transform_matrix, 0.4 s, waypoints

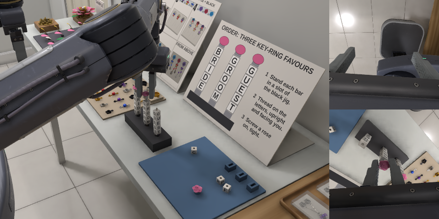R 528 90 128, 0 1 -100, -80 60 0, 20. L 262 217 230, 0 0 -100, 0 -100 0, 110. Base. Camera 230 -654 615, 35 75 -56, 91 -42 0
right matrix: -0.601 -0.799 -0.001 0.528 -0.799 0.601 0.006 0.090 -0.004 0.004 -1.000 0.128; gripper: 0.020
left matrix: 1.000 0.000 -0.002 0.262 0.000 -1.000 0.000 0.217 -0.002 0.000 -1.000 0.230; gripper: 0.110
base: 0.000 0.000 0.000

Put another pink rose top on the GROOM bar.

right matrix: -0.601 -0.799 -0.001 0.528 -0.799 0.601 0.006 0.090 -0.004 0.004 -1.000 0.120; gripper: 0.000
left matrix: 1.000 0.000 -0.001 0.261 0.000 -1.000 0.000 0.217 -0.001 0.000 -1.000 0.230
